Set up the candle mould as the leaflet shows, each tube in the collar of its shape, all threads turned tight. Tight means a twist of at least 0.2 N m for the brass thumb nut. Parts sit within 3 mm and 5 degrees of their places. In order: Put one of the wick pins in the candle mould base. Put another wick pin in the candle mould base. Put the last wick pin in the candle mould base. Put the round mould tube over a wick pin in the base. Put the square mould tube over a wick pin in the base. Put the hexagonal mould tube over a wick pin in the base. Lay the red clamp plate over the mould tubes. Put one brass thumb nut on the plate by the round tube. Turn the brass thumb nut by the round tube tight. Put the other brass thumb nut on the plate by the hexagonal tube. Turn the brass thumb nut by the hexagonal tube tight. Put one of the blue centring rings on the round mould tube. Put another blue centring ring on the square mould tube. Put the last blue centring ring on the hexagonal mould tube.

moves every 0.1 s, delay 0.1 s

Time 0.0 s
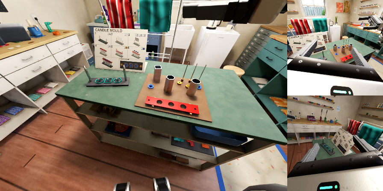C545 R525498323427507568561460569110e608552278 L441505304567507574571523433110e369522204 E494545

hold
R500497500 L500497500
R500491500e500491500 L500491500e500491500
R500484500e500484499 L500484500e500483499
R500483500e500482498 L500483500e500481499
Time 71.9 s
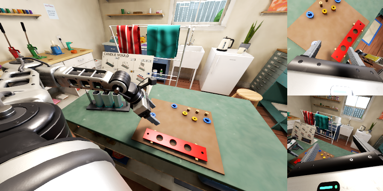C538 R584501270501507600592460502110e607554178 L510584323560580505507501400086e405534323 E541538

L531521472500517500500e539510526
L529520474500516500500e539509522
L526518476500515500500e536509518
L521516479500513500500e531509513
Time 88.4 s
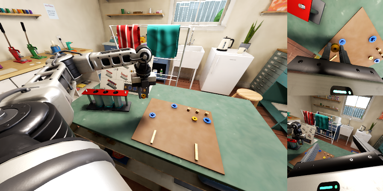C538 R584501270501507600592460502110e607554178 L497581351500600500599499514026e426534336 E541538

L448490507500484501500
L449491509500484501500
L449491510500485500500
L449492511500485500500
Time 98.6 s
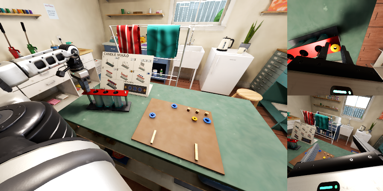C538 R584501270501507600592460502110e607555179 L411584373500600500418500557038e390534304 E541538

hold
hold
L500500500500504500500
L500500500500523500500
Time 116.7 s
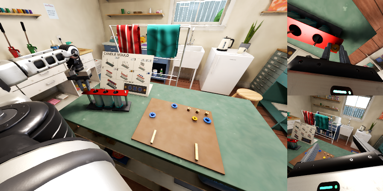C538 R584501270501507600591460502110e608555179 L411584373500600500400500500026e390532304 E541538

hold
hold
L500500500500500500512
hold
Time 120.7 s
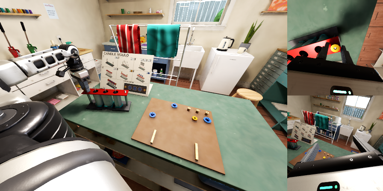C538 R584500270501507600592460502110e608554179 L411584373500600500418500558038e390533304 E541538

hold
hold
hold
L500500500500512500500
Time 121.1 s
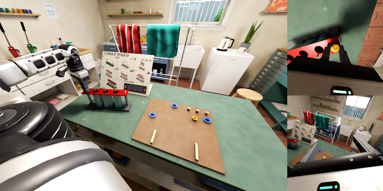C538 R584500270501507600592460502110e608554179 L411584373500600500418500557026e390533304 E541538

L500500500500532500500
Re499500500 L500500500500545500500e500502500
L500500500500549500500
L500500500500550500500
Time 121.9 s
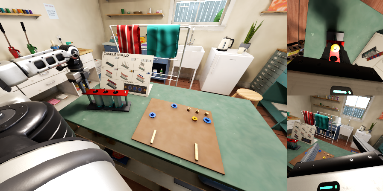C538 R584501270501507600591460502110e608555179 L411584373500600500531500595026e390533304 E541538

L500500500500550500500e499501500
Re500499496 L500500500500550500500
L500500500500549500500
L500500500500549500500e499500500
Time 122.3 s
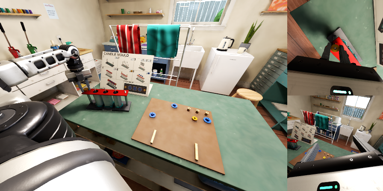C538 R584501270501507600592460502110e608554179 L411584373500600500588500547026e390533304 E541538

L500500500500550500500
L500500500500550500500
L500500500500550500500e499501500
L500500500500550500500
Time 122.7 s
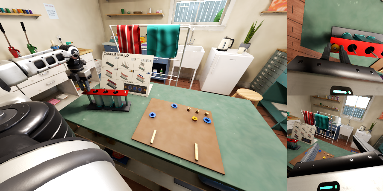C538 R584501270501507600592460502110e608554178 L410584373500600500596500473026e390533304 E541538

L500500500500550500500
L500500500500543500500
L500500500500530500500e499502500
L500500500500521500500
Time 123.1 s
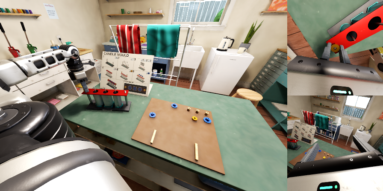C538 R584501270501507600592460502110e608554178 L410584373500600500562500422026e390532304 E541538

L500500500500518500500
L500500500500518500500
L500500500500518500500
L500500500500519500500
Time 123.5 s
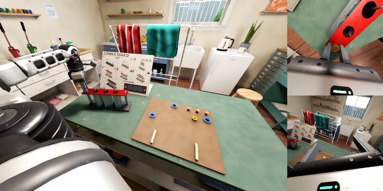C538 R584500270501507600592460502110e608554178 L410584373500600500533500406026e390533304 E541538

L501500500500519500500
L501500500500519500500
L501500500500519499500
L500500500500516499500
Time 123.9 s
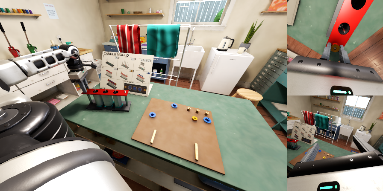C538 R584500270501507600592460502110e608554178 L411584373500600500507500400027e390532304 E541538

Le499503500
hold
hold
hold
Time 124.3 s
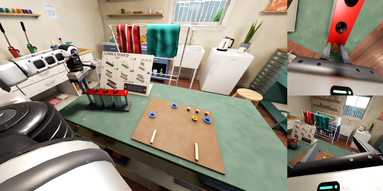C538 R584500270501507600592460502110e608554178 L411584373501600500497500400027e390533304 E541538

hold
L500500500500501501511
hold
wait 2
L500500500500490500500
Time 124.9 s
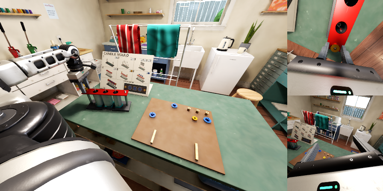C538 R584500270501507600592460502110e608554178 L411584373500600500496500400038e390533304 E541538

L500499500500471500500
L500499500500458500500
L500499500500455500500e499502500
L500499500500455500500
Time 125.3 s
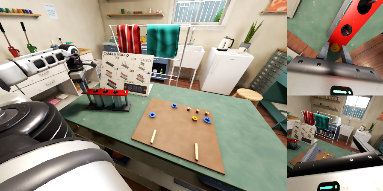C538 R584500270501507600592460502110e608554178 L411584373500600500534500406038e390532304 E541538

L500499500500454500500
L500500500500465500500
L500500500500484500500
L500500500500496500500
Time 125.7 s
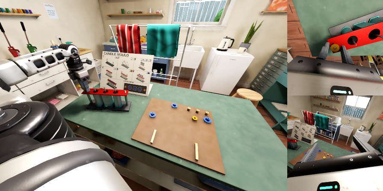C538 R584500270501507600592460502110e608554179 L411583373500600500583500444038e390532304 E541538

hold
hold
L500487500
L503474499
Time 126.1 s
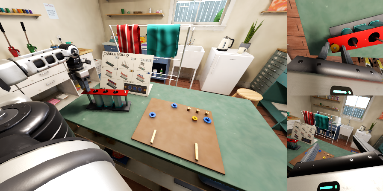C538 R584500270501507600592460502110e608554178 L411583373500600500585500447038e390532304 E541538

L514467497
L527468494500500500517e504502509
L540480492500499500500e505502510
L548494490e506500511
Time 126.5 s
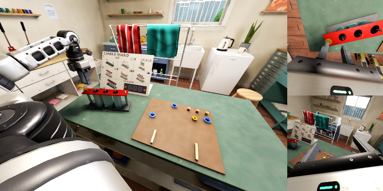C538 R584500270501507600592460502110e608554178 L419569371500600500585500447054e391532306 E541538

L551502489e508499514
L552505489e510500515
L552505489
L552504489500499499500
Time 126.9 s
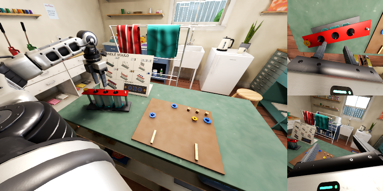C538 R584501270501507600591460502110e607554178 L439570367500600500585500448055e395533312 E541538

L552504490
L552505490
L552506489
L551507489500499500500
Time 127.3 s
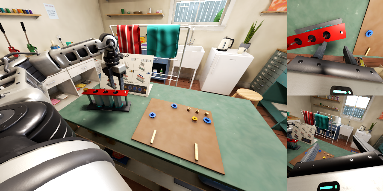C538 R584501270501507600592460502110e608554178 L465572361500600500586500448055e404532321 E541538

L551508489
L551509490e533498523
Re499499497 L551510490e536497521
L551510489500499499500
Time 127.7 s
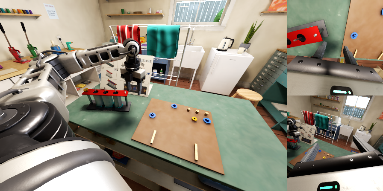C538 R584501270501507600592460502110e607555178 L485576356500600500586501449055e418533332 E541538

L550511489
L550512490
L550513490
L550514489500499500500
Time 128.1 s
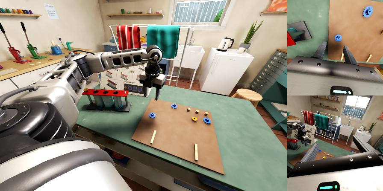C538 R584502270501507600591460502110e607555177 L510582350500600500587500450055e436534340 E541538

L549515490e546503506
L549516490e547502503
L550515490
L550515490500499499500
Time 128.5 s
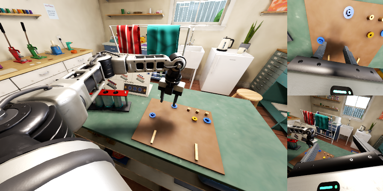C538 R584501270501507600591460502110e607554178 L532588345499600500587501451055e457535342 E541538

L549516490
L548516490
L546515490
L543514491
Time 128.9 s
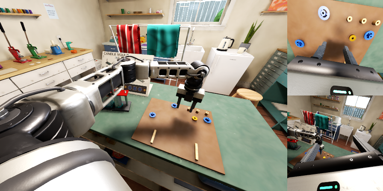C538 R584501270501507600592460502110e608554178 L551594341500600500588500452055e479538338 E541538

L536513493
L528512495501499500500
L517512497
L508512499500500499500
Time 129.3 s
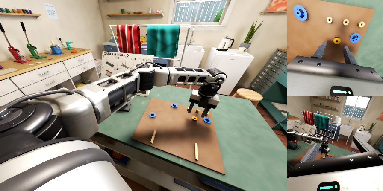C538 R584501270501507600592460502110e608554178 L568600337499600500588501453055e496541330 E541538

L502507501
L500502500
hold
hold
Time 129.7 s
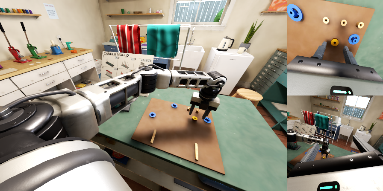C538 R584501270501507600592460502110e608554178 L569603337500600500588500453055e498542328 E541538

hold
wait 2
L500508501500501500500
L500516502
L500517502500501500500
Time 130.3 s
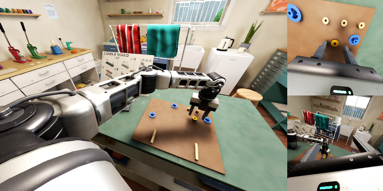C538 R584501270501507600592460502110e608554178 L569604337500600500588500452055e498543328 E541538

L500514502500501500500
L500512500
L500509500
hold
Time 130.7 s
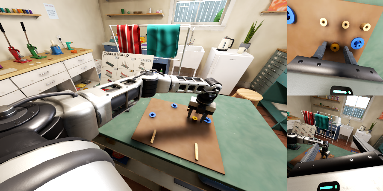C538 R584501270501507600592460502110e608554178 L569611337500600500587500451055e498546327 E541538

hold
L500500500
hold
L500500500500500500460
L500500500500500500460
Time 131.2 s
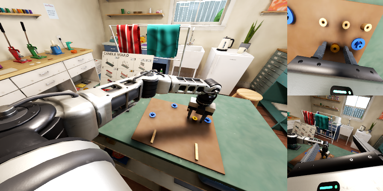C538 R584501270501507600592460502110e608554178 L569612337500600500587500451055e498547327 E541538

L500500500500500500460
L500500500500500500490
L500500500500500500490
L500500500500500500490
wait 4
L499488500
L496475501
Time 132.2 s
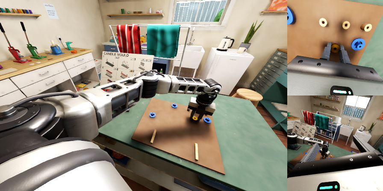C538 R584501270501507600592460502110e608554178 L569612337500600500587500451026e498547327 E541538

L485468505500497500500
L473467508500492500500
L462473511500488500500
L455481513499486501500
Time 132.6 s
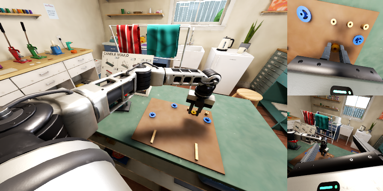C538 R584501270501507600592460502110e608554178 L563599340501600501590500456026e490541333 E541538

L452485514499486501500
L451485514500486501500
L451485514500485500500
L451485514499485500500
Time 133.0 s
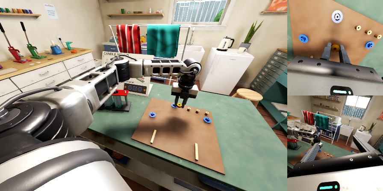C538 R584501270501507600592460502110e608554178 L542592346500600501597500476026e470537340 E541538

L452485514499485501500
L452485514500485501500
L452485514500485501500
L452485514499485500500
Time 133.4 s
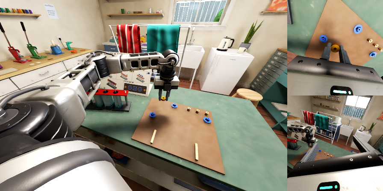C538 R584501270501507600592460502110e608554178 L521585352500600501600500499026e450535342 E541538

L452485514500486500500
L452486514500486501500
L452486514500485501500
L453485514500485500500e466493485
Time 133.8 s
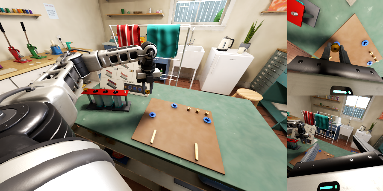C538 R584501270501507600592460502110e608554178 L500579359500600500598500521026e431533338 E541538

L454485513500486500500
L457487512500487501500
L463489511500489501500
L470492509500491500500
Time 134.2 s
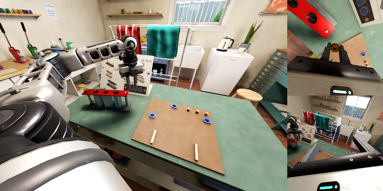C538 R584501270501507600591460502110e607555178 L482574365500600500592500540026e417532332 E541538

L481500505500494500500
L491507502500496500500
L497506501
L499502501500499500500
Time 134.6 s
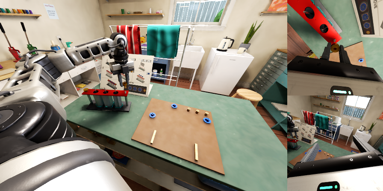C538 R584501270501507600591460502110e607554178 L471572368500600500586500551026e412532328 E541538

hold
hold
hold
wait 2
L501509499
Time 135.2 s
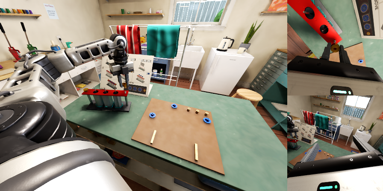C538 R584501270501507600592460502110e607554178 L470573368500600500585500552026e412532328 E541538

L500517498
L499518499
L500514500
L500511500
